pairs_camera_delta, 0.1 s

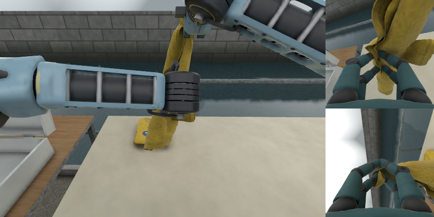R 85 -240 435, 4 -30 95, -1 95 31, 0, tips 19 -3 131, 19 6 133, -19 8 134, -19 -6 132. L -9 -27 489, -18 -1 98, 95 24 18, 0, tips 19 4 132, 19 -12 132, -19 -3 131, -19 12 130. Base. Head 0 32. Camera 615, 0 -85 -53

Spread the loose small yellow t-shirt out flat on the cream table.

R: position x=+7 y=+7 z=-4 rotation rx=-0.1 ry=-5.5 rz=-3.4 grip=+1 thumb thumb_x=+0 thumb_y=+22 thumb_z=-14 index index_x=+0 index_y=-36 index_z=-26 middle middle_x=+0 middle_y=-38 middle_z=-27 ring ring_x=+0 ring_y=+36 ring_z=-25 | L: position x=-18 y=-11 z=-10 rotation rx=-3.8 ry=+2.8 rz=+7.4 grip=+1 thumb thumb_x=+0 thumb_y=-24 thumb_z=-15 index index_x=+0 index_y=+35 index_z=-22 middle middle_x=+0 middle_y=+30 middle_z=-22 ring ring_x=+0 ring_y=-31 ring_z=-19
